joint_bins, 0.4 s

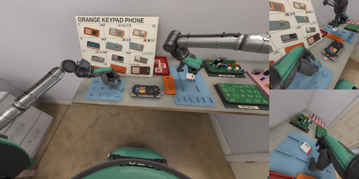R joints 105 29 -112 85 70 -110 149, 546 -246 60, 7 -18 -98, -9 -98 17, 27, tips 16 18 106, 16 77 107, 6 43 75, -10 40 66, -22 39 60. L joints 24 53 -23 113 85 -59 13, 449 131 35, -26 -53 -80, -89 45 -1, 10, tips 15 -29 124, 15 -64 125, 6 -44 74, -10 -40 66, -21 -39 60. Torso joints 240. Base. Head 5 46. Camera 134 7 429, 59 6 -80, 8 -100 -1

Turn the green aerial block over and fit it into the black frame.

116 116 124 79 143 131 137 73 128 128 128 128 128 128 128 128 128 128 128 128 128 128 128 128 128 128 128 128 128 128 28 128 128 128 128 128 128 128 128 128 128 128 128 128 128 128 128 128 128 128 128 128
